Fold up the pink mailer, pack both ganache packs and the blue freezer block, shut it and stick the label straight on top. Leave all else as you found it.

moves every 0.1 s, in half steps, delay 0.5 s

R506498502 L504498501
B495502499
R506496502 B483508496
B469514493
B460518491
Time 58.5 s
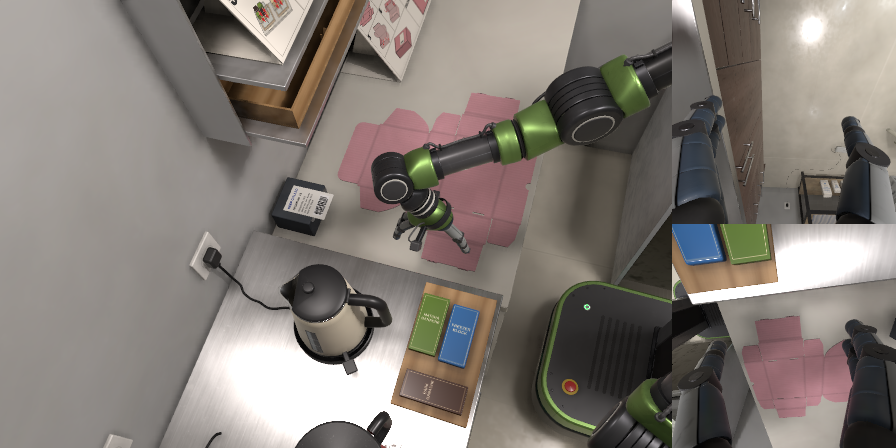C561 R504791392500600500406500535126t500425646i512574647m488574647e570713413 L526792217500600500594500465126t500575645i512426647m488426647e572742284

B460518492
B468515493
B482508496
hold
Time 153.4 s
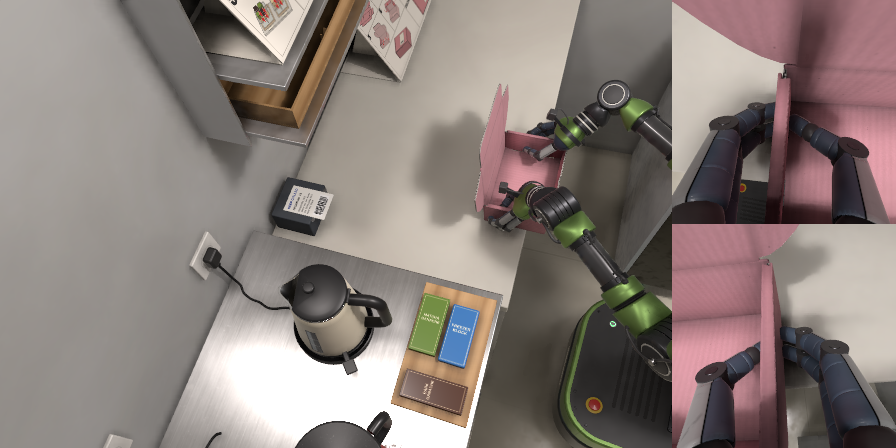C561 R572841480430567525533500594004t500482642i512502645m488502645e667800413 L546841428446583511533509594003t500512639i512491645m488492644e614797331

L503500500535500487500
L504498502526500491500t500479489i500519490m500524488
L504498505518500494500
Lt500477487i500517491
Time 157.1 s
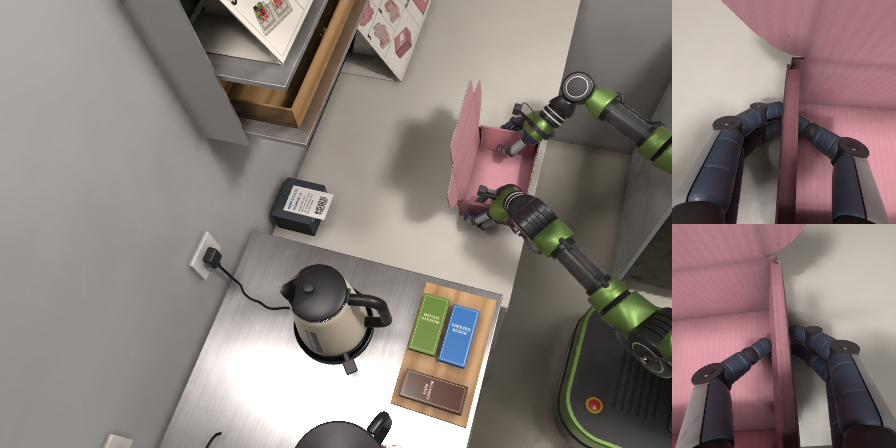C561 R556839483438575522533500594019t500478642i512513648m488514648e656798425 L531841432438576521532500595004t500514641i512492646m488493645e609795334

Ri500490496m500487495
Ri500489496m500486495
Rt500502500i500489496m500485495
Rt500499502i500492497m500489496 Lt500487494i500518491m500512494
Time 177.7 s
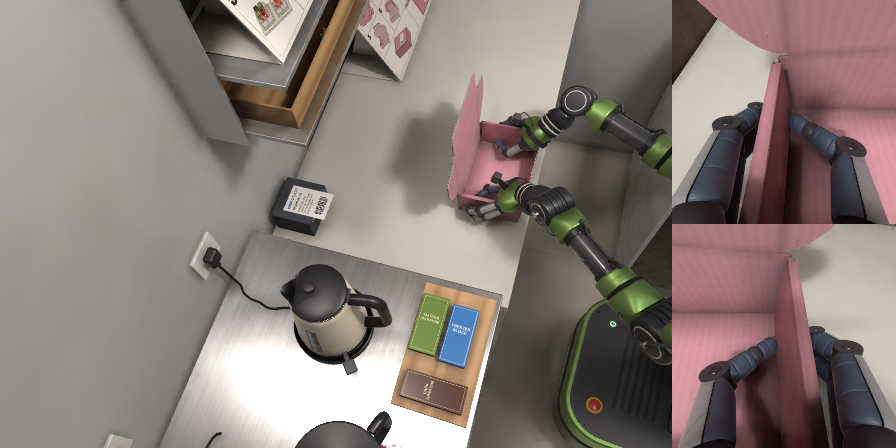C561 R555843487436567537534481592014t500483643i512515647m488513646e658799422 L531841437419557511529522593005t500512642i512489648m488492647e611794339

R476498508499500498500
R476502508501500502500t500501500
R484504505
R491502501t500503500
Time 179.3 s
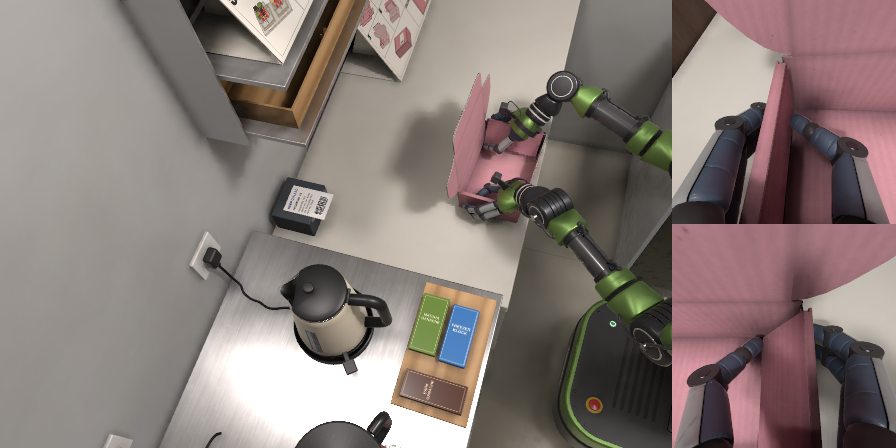C561 R549839488439574528533491594046t500469645i512531647m488531647e650797429 L531841438419557514531521593004t500514642i512492648m488494646e611794338

R510502500i500495500m500495500
R507502502497500500500t500500499i500495500m500495500
R505500506488500504500i500495500m500495500
R503500508474500509500i500495500m500495500
R503500508465500513500i500495500m500495500
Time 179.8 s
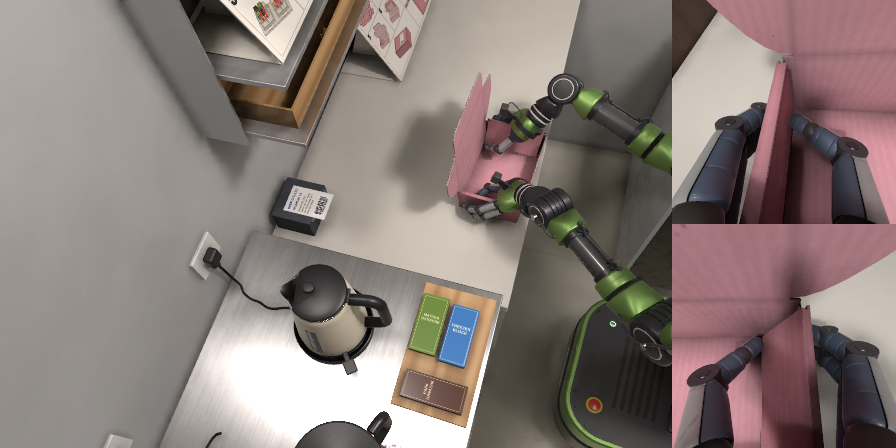C561 R551840489443575533537487592041t500468646i512526647m488526647e652797427 L531841438419557514531521593004t500514642i512492648m488495646e611794338

R503500508460500517500i500495500m500495500
R502500506460500517500t500500501i500495500m500495500
R504500505460500517500i500495500m500495500
R502500503465500513500i500495500m500500499
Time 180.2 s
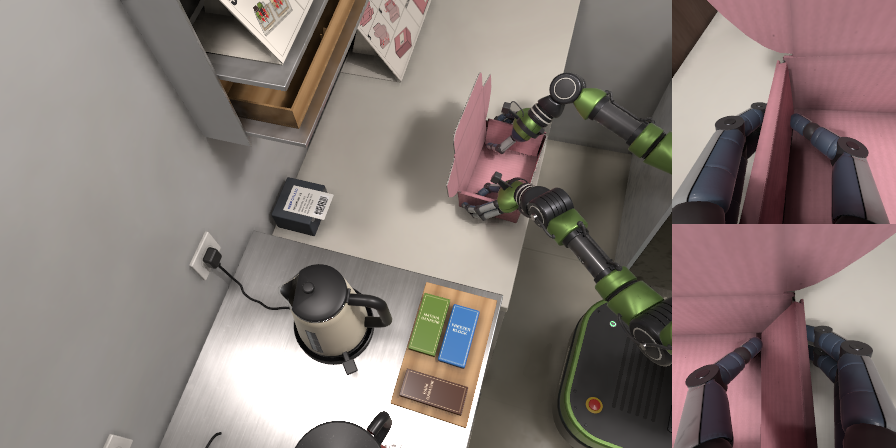C561 R551840489441576529537494593036t500467645i512520647m488520647e651797429 L531841438419557514531521593004t500514642i512492648m488495646e611794338

R501500502471500511500t500501500i500494500
R500500500479500508500t500512497i500493497m500491497
Rt500523492i500486493m500481493
Rt500531488i500479489m500474489
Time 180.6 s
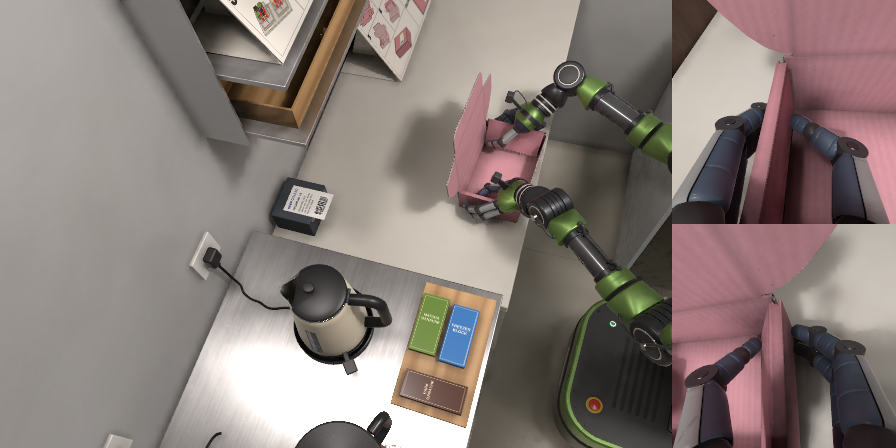C561 R552840490434574510537520591033t500466646i512515647m488517647e650795434 L531841438419557514531521593004t500514642i512492648m488495646e611794338

Rt500523491i500481490m500475489
Rt500514495i500481491m500474488
hold
R497500490506500498500t500511496i500483492m500476489
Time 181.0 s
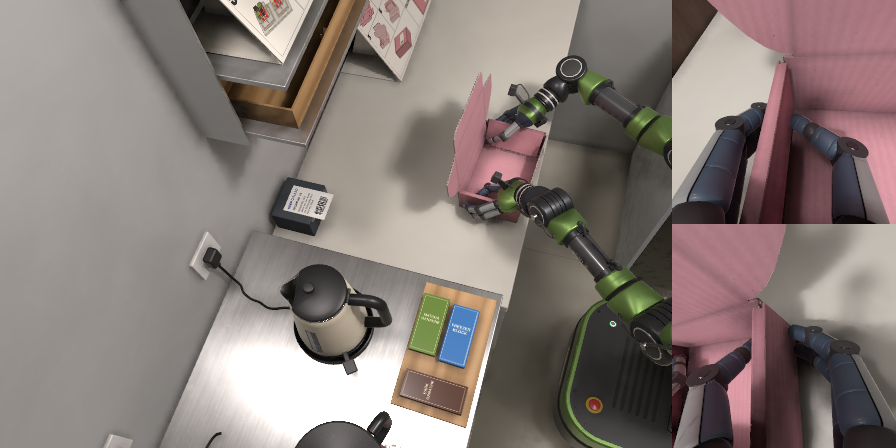C561 R552840491430571500535535587027t500470645i512512647m488516646e649794437 L531841438419557514531521593004t500514642i512492648m488495646e611794338

R498500487521500492500t500510497i500484493m500477490
R497498485535500487500t500509497i500485493m500478490
R498498484545500484500t500508498i500486494m500480491
R497500485548500487500t500507498i500486493
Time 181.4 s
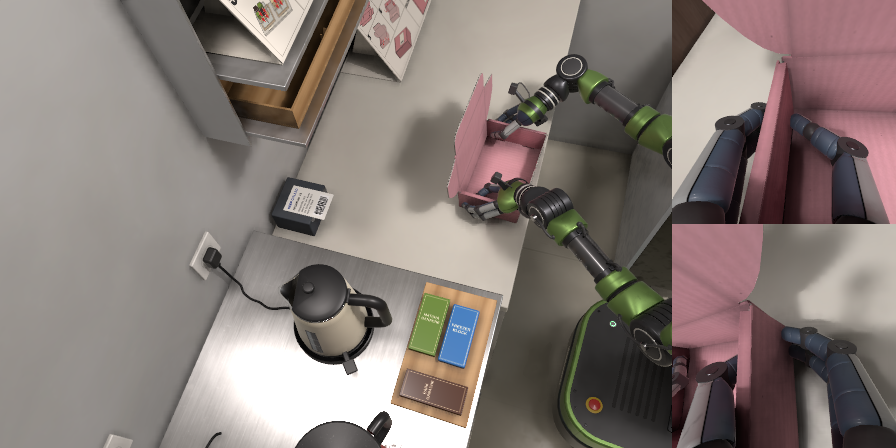C561 R552840492430571500535535587007t500484641i512506644m488511645e649794438 L531841438419557515532521592004t500514642i512492648m488495646e611794338

R498506484550500493500t500506498m500482491
R498510484547500503500i500485492
R499514486541498509500t500505499i500484492m500484492
R499516486535496514500m500486493
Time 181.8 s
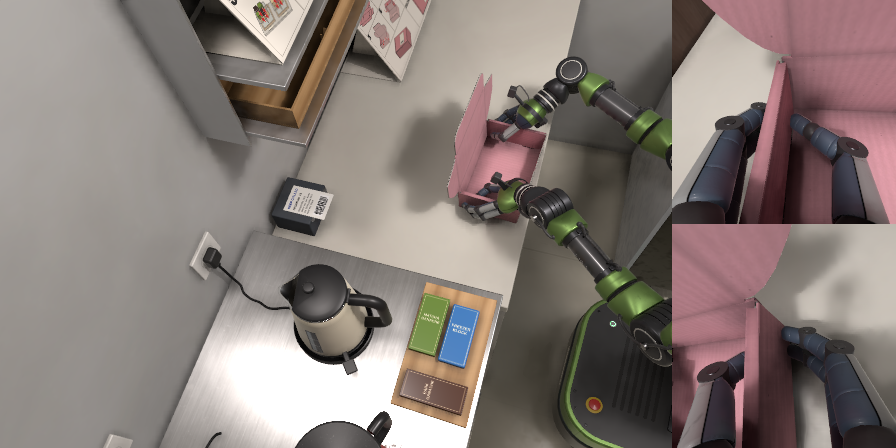C561 R552840492434574514538517591005t500485641i512505645m488508645e650796433 L531841438419557515532521592004t500514642i512492648m488494646e611794338

R498516487532496516500t500509496i500487494m500490495
R499524486527498517500
R499528486521498519500
R499530486t500514495i500484493m500488495
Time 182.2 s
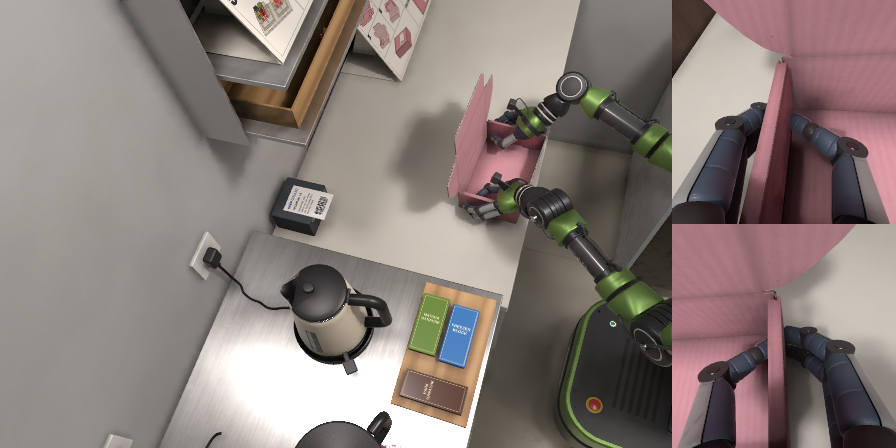C561 R552841491436570532538493592004t500484642i512506645m488505645e654797427 L531841438419557515532521592004t500514642i512492648m488494646e611794338

hold
hold
hold
R498524484505504521500t500511496i500487495m500491496 L502512499503510500500t500493498i500515494m500511495
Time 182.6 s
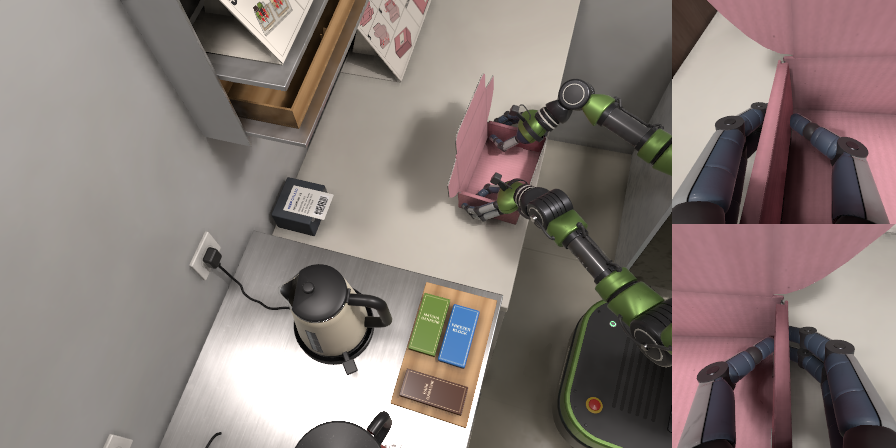C561 R552840491433564539536482592005t500483642i512506645m488503644e656798425 L531841437419557515532521592004t500514642i512492648m488494646e611794338

R498516484500508520500t500504498i500495498m500497498 L501506502508518497500t500497499i500506498m500504498
R498510484494508519500t500499500i500501500m500501500 L500500503509516496500t500501500i500500499m500499500
R498504487493506518500t500498500i500502500m500501500 L501494502512512493500t500503500i500500499m500500499
R499498488496502515500t500496500i500503499m500502499 L502488499511508492500t500505501i500500499m500500499
R503492490498502511500t500495500i500503499m500502499 L503482498513506491500t500506501i500500499m500500499
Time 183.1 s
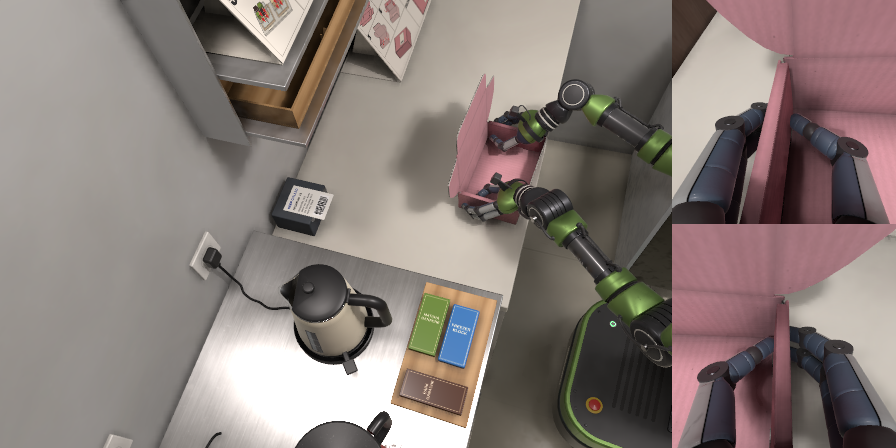C561 R552840491434564539535481592004t500483643i512506646m488502644e656798425 L531841437419557515532521592004t500514642i512492648m488494646e611794338

R510486490499500508500t500487501i500519499m500520500 L505476496512504489500t500514502i500487497m500486498
R514482492498502507500t500486502i500525499m500527500 L508478494510502490500t500518503i500481496m500481497
R512486493t500490502i500518500m500524501 L506484495507502492500t500514503i500483497m500481498
Rt500497502i500508501m500511501 Lt500506502i500492499m500491500
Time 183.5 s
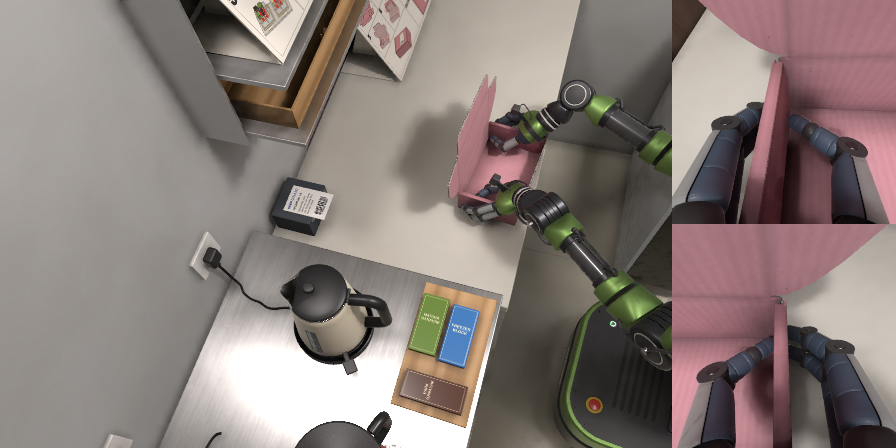C561 R553840490433565537539488591008t500482643i512508647m488505645e657799424 L531841438422559521538517591009t500514642i512486649m488489648e611795336

Rt500502501m500502501 Lt500499501i500499501m500498501
Lt500498500i500502501m500502501
Rt500501500
hold
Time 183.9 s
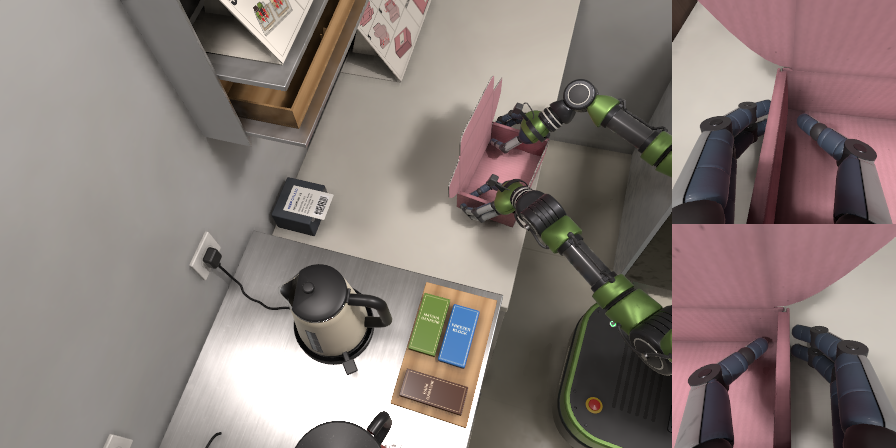C561 R553838489431564535540492591033t500471644i512522646m488520645e658799422 L531838438426562526540509591032t500526644i512477647m488478646e611796334

hold
L502498496
R502496499 L502496493
hold
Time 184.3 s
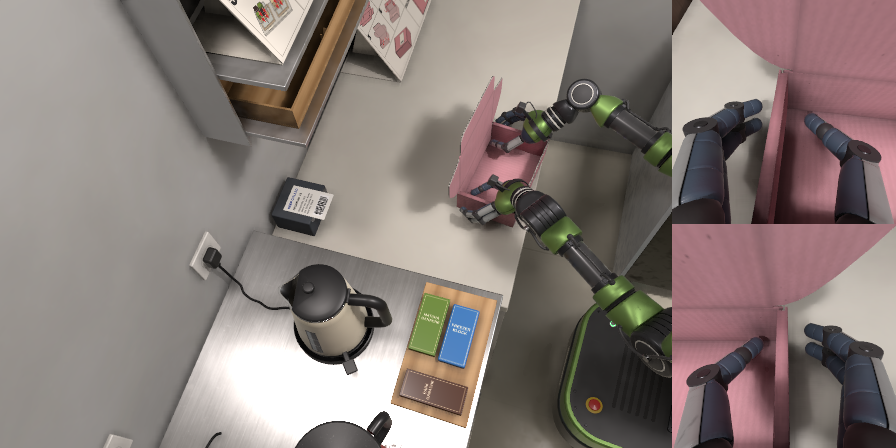C561 R554837489431563536541493591044t500469646i512530647m488531646e659799422 L532837438427563527540507591045t500531646i512469647m488469647e611796334

hold
hold
R502500496499500498500t500501500i500499500 L500500497502502499500t500499500i500501500m500501500
R504500492494506495500t500505500i500495500m500496500 L496504495509506489500t500495500i500506500m500505500
R508498487487512489500 L490508493517512475500
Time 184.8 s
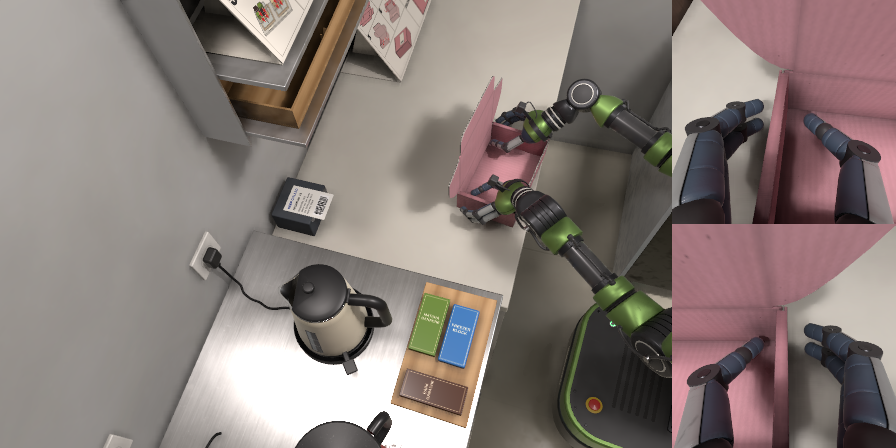C561 R554837489431563536541493591045t500469646i512530647m488530646e659799422 L532837438427563528541507591044t500531645i512470647m488470647e611796333

R509498489483512487500t500505500i500495500m500496500 L484510495524512465500t500495500i500506500m500505500
R509498491483506487500t500505500i500495500m500496500 L483508497526508464500t500495500i500506500m500505500
Rt500505500i500495500m500496500 L487506499520504470500t500495500i500506500m500505500
R503500498495500496500t500505500i500495500m500496500 L493502500512502479500t500495500i500506500m500505500
Rt500505500i500495500m500496500 L497500500t500495500i500506500m500505500
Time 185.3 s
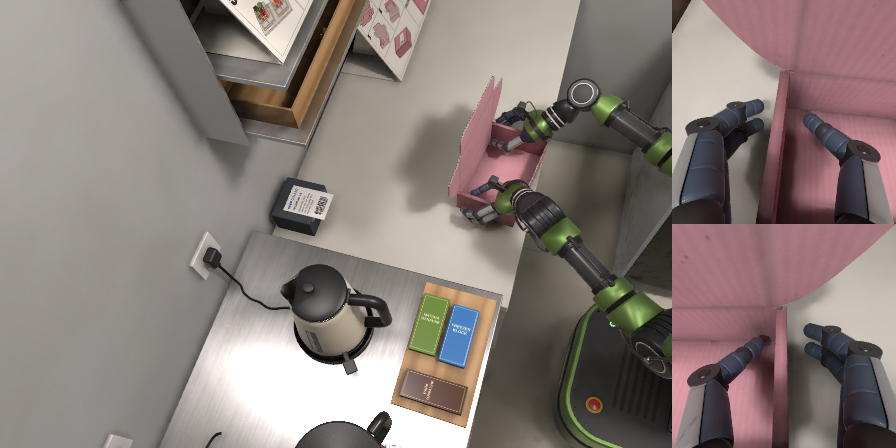C561 R555837488433565536542494590040t500471646i512528647m488529646e659799421 L531837437430565531543503590040t500528645i512472647m488472647e611796332

R502498499t500505500i500495500m500496500 Lt500495500i500506500m500505500
R494498499498496501500t500505500i500495500m500496500 L504500495502496499500t500495500i500506500m500505500
R487498502498490501500t500505500i500495500m500496500 L504498492500490500500t500495500i500506500m500505500
R480498503500486500500t500505500i500495500m500496500 L507500490494486502500t500495500i500506500m500505500
